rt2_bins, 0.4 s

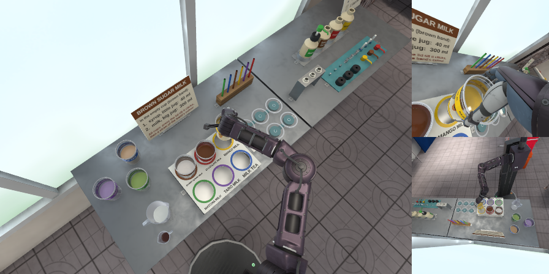R 483 -558 277, -1 0 -100, 44 -90 0, 81, tips 10 -7 104, 18 97 99, 3 90 104, -14 85 101, -24 95 81. Base. Camera 308 -147 1186, 20 -32 -93, -82 -58 2

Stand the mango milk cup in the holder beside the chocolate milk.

0 128 126 99 128 128 127 22 128 128 128 128 128 128 128 128 128 128 128 128 128 128 128 128 128 128
